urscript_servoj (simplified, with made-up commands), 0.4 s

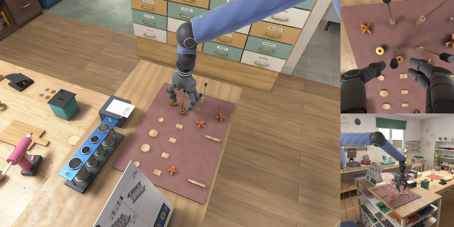R joints 94 44 -124 89 -59 4 -57, 800 -391 89, 0 1 -100, -98 -19 0, 57, tips 0 -41 176, 15 39 178, -15 39 178. Torso joints 921. Base. Camera 366 212 909, 41 -49 -77, -75 -66 2
servoj([1.6455, 0.7716, -2.1604, 1.5475, -1.0307, 0.0673, -0.9868])
rq_move(159)
set_thumb([0.000, -0.041, 0.176])
set_index([0.015, 0.039, 0.178])
set_middle([-0.015, 0.039, 0.178])
set_torso([0.921])
set_base([0.000, 0.000, 0.0000])

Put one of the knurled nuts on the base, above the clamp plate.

servoj([1.6200, 0.7688, -2.1602, 1.5357, -1.0088, 0.0503, -0.9919])
rq_move(160)
set_thumb([0.000, -0.040, 0.176])
set_base([0.000, 0.000, -0.0002])
